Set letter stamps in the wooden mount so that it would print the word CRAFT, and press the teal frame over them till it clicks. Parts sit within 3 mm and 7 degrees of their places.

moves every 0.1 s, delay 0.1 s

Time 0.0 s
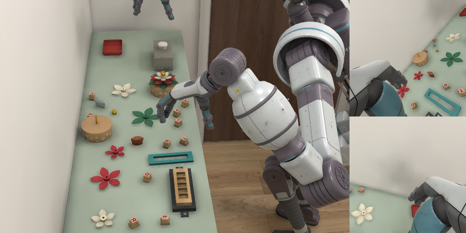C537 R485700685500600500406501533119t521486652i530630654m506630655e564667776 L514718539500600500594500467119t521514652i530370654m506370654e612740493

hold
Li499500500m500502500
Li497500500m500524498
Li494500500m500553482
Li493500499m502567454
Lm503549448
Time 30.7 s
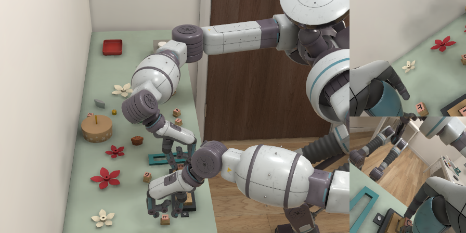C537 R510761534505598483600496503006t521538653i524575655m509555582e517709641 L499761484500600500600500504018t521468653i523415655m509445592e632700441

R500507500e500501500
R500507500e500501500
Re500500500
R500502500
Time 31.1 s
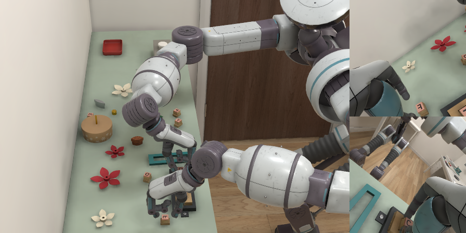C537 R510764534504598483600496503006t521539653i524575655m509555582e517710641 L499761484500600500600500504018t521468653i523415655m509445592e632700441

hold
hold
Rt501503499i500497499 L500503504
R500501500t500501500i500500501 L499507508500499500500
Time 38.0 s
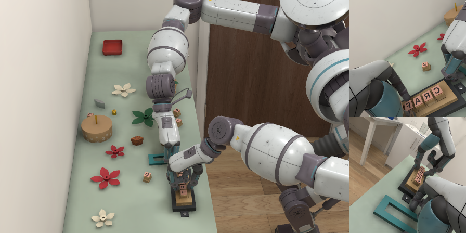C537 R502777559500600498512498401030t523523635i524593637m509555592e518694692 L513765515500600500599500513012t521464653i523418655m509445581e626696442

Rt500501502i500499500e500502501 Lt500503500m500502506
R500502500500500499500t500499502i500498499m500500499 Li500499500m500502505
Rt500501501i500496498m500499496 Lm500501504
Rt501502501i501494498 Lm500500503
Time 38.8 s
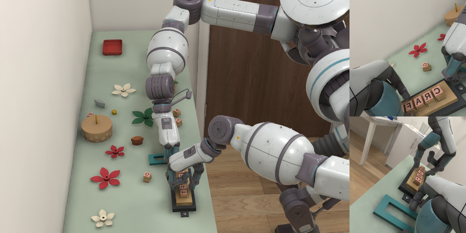C537 R502776558501600498512498401026t524525635i525588635m509554587e518694692 L513764514500600500599500513016t521468653i523416655m509447591e626696442

R502463493500492500500 L514467483m499499502
R503464486500485500500t500506498i501494499m500500496 L522461473
R505475479500477500500 L526461466500501500500
R504487472500469500500e491521457 L527461465
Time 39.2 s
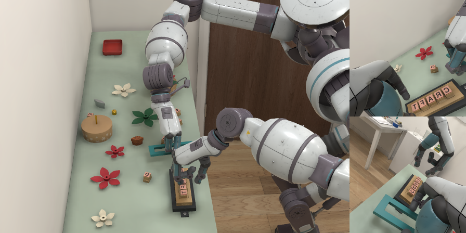C537 R503763556501600498523498403025t524526634i525588635m509554583e518692690 L518751508500600500599500513016t521468653i523416655m508446593e637703440

R505495468501464500500i501493498m500501498e491522441 L524462469
R506499466501462500500e494520432 L517463477
R506501465501461500500e499518427 L511468485
R506500465501461500500e504512422 L505476494
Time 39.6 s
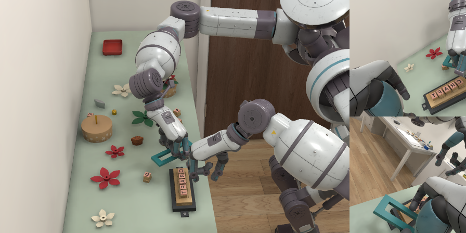C537 R505760544501600498566498424025t524526634i525589636m509555580e515701669 L528735496499600501599501512017t521468653i523416655m508446593e648715441

R507501465501461500500e509507417 L502486498
R507501465501461500500e516502417
R506502468501464501500e520500420
R506503473501470501500e522499433 L500500500
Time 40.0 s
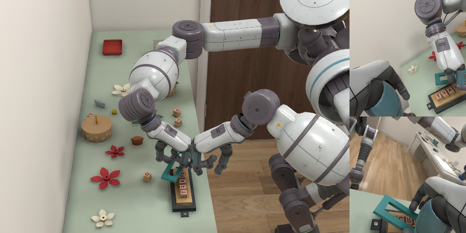C537 R508760528503600498597497477025t524526634i525589636m509555579e520705629 L529728494500600500599500512017t521468653i523416655m508446593e648714441

R505506480501477501500
R502511488501485501500
R500512494501492501500
R500507498
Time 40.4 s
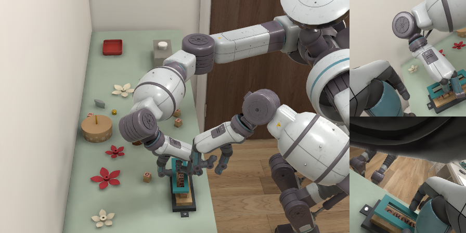C537 R509762521503600499600497505025t524526634i525589636m509555579e526706615 L529728494500600500599500512017t521468653i523416655m508446593e648714441

hold
hold
hold
hold
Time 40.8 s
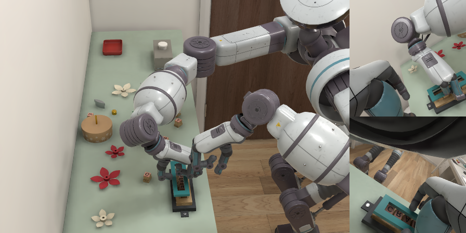C537 R509764521503600500600497508025t524526634i525589636m509555579e527707613 L529728494500600500599500512017t521468653i523416655m508446593e648714441

R501501500
R502502500
R503503500
R503503500
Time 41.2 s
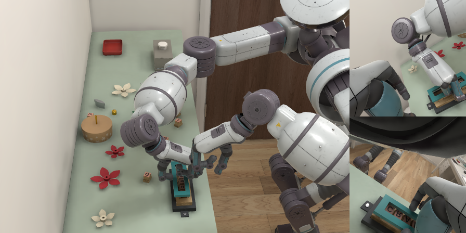C537 R510764521502600500600498507025t524526634i525589636m509555579e526707613 L529728494500600500599500512017t521468653i523416655m508446593e648714441

R503504500
R503504501
R502504501
R501504500
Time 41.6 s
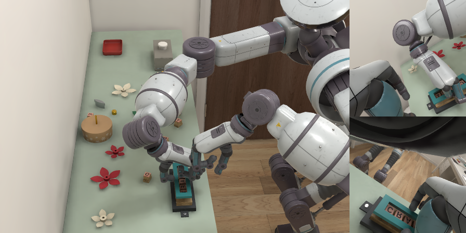C537 R511766521502600500600498507025t524526634i525589636m509555579e526708614 L529728494500600500599500512017t521468653i523416655m508446593e648714441

R501506500
R500507500
R499508500
R499506500
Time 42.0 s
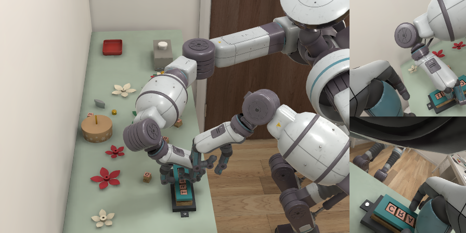C537 R511769521503600500600497507025t524526634i525589636m509555579e526710614 L529728494500600500599500512017t521468653i523416655m508446593e648714441

hold
R499501500
hold
hold
Rt500504499i501494498m500501499
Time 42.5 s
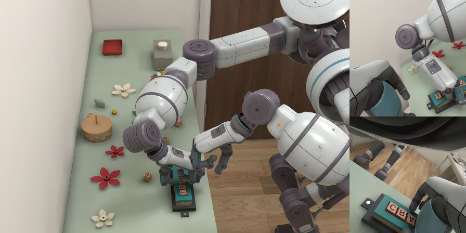C537 R511770521502600500600498507025t524526633i525589636m509555579e526710614 L529728494500600500599500512017t521468653i523416655m508446593e648714441

R500500500t500501500i500498500m500500499e500496502
R500499500t500499500i500501500m500499500
Rm500499501
R500498500t500499500i500501500
R500496500500501501500t500499500
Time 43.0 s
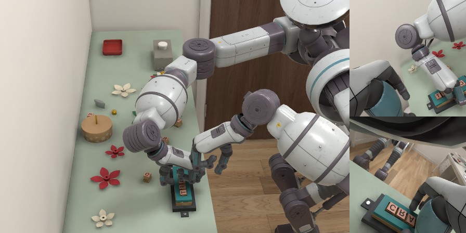C537 R511769521502600500600498507027t524525634i525590636m509555579e526709614 L529728494500600500599500512017t521468653i523416655m508446593e648714441

R501494500t499496502i499503499
R501494500t500497503i499504502m500500504
R501496500t500498502m500500507
R500497500t500502498i500498499m499500513
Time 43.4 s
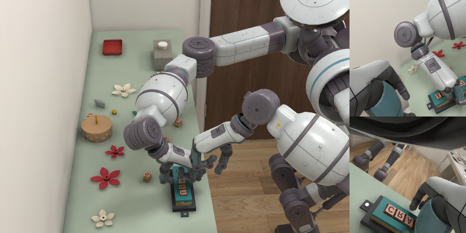C537 R511767521501600500600499506032t524522636i524594637m509555582e526708615 L529728494500600500599500512017t521468653i523416655m508446593e648714441

R500498501t500506497i501494498
Ri501491498m500500506
R500500500i500497499
R500501500i500496500
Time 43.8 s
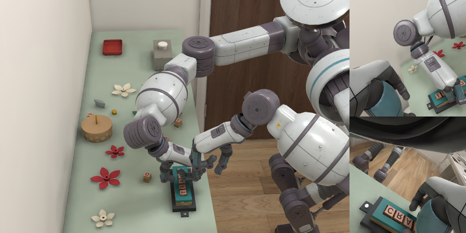C537 R511766521501600500600499507023t524527633i525587635m508554593e526708615 L529728494500600500599500512017t521468653i523416655m508446593e648714441

R500504500t500501500i500497500
R500506500t500504500
R500509500
R500512500t501502499i501498499
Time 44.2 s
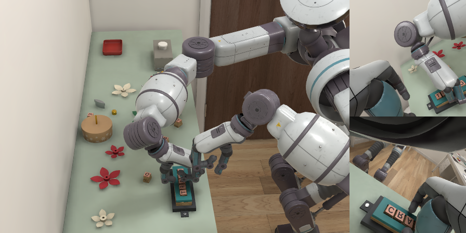C537 R511768521502600500600498507019t524530633i526584635m509554593e526709615 L529728494500600500599500512017t521468653i523416655m508446593e648714441

R499516500t501506498i501493498m500500497
R499521500t502512497i502488497m500499496e500507498
R499523500t502517496i503484496
R501525500t502514498i501490498m500500496
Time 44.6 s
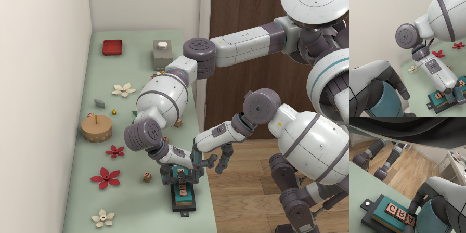C537 R511769521501600500600499506013t523533630i527579631m509554590e526709615 L529728494499600500599500512017t521468653i523416655m508446593e648714441

R500525500t502509500i501494500m500500496
Rt501504502i500498503m500500496
Rt501499503i499501504m500500496
Rt500494504i498504505m500500496
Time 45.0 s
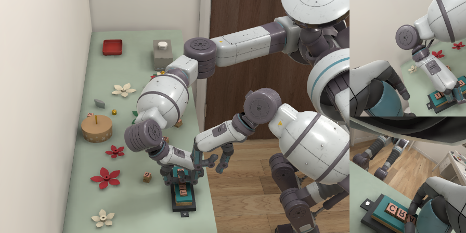C537 R511770521501600500600499506006t524538629i528576630m509554586e526709614 L530727495499600500599501512017t521468653i523416655m508446593e648714441

Ri498505505m500501497
R499518500m500501501
R498511500m500500505
R498502500
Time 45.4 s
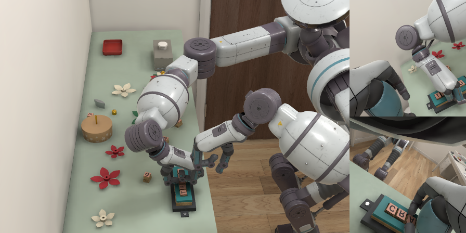C537 R512770521501600500600499506008t524536628i527574629m509555582e526710614 L530728494499600500599501512017t521468653i523416655m508446593e648714441

R499493500t500496503i499504504
R500484500t500499500i500500499m500500498e499489501
R501476500t500501498i501498497
R502471502t500496500i499506500m500500502
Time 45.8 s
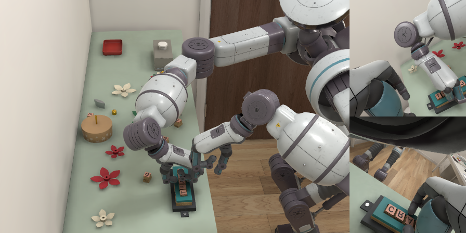C537 R511765521502600500600498507011t524534631i527577632m509554586e526706615 L529728494500600500599500512017t521468653i523416655m508446593e648714441

R505472503t500490503i498512503m500500505
R510474506t499487509i497515506m500500506e495485511
R517476510t498487514i497512509m500500504e493484518
R521479514t497492512i497510511m500500503
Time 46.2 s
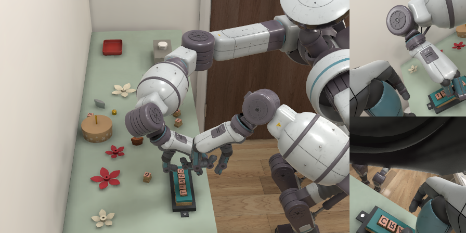C537 R514754523501600500600499507028t523524636i525590636m509554590e524700620 L529728494500600500599500512017t521468653i523416655m508446593e648714441

R523483515t497496506
R519489512t498499500
R514493508
R508498504t501500499
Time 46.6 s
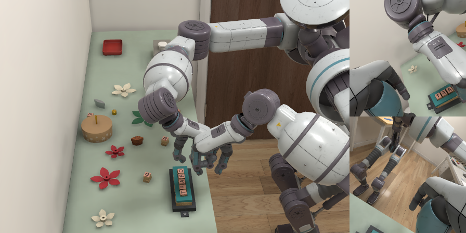C537 R522748528501600500600499507038t520518645i522598645m509554592e521698627 L529728494500600500599500512017t521468653i523416655m508446593e648714441

Rt502500500
hold
R499500500
hold
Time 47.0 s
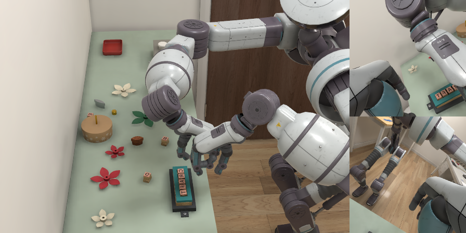C537 R524747529501600500600499507038t522518644i522598646m509554592e521698629 L529728494500600500599500512017t521468653i523416655m508446593e648714441

hold
hold
hold
hold
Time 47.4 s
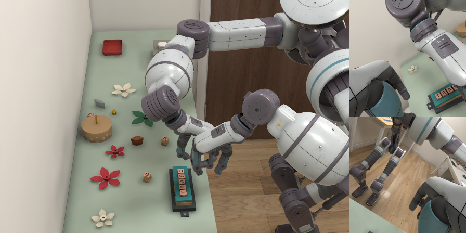C537 R524747529502600500600498506038t522518644i522598646m509554592e521698629 L529728494500600500599500512017t521468653i523416655m508446593e648714441

hold
hold
hold
hold
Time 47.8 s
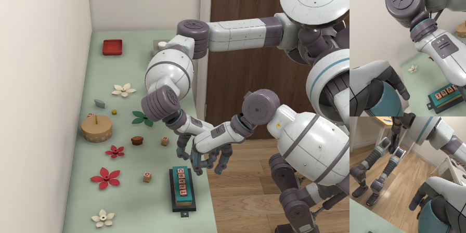C537 R524747529502600500600498507038t522518644i522598646m509554592e521698629 L529728494500600500599500512017t521468653i523416655m508446593e648714441

done
